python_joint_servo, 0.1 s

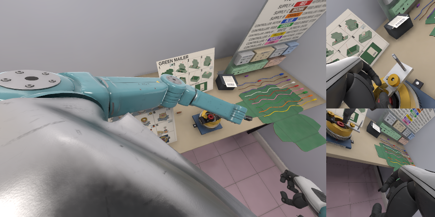R joints 8 84 -44 131 23 -41 60, 340 -329 162, 0 0 -100, 98 20 0, 16, tips 16 25 107, 17 69 107, 6 43 74. L joints 63 -5 -93 57 28 -85 115, 524 3 102, 5 -5 -100, -75 -66 0, 9, tips 18 -29 106, 18 -64 108, 6 -43 70. Torso joints 432. Base. Head 39 58. Camera 86 43 674, 41 33 -85, 63 -78 0
right.servo_j([0.136, 1.473, -0.762, 2.281, 0.409, -0.718, 1.050])
right.gripper.move(0.016)
right.move_thumb(0.016, 0.025, 0.107)
right.move_index(0.017, 0.069, 0.107)
right.move_middle(0.006, 0.043, 0.074)
left.servo_j([1.099, -0.086, -1.620, 0.989, 0.488, -1.478, 2.015])
left.gripper.move(0.009)
left.move_thumb(0.018, -0.029, 0.106)
left.move_index(0.018, -0.064, 0.108)
left.move_middle(0.006, -0.043, 0.070)
torso.move(0.432)
base.move(0.000, 0.000, 0.000)
head.move(0.681, 1.017)

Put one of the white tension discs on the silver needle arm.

right.move_index(0.018, 0.069, 0.107)
left.move_thumb(0.018, -0.030, 0.106)
left.move_middle(0.006, -0.043, 0.074)
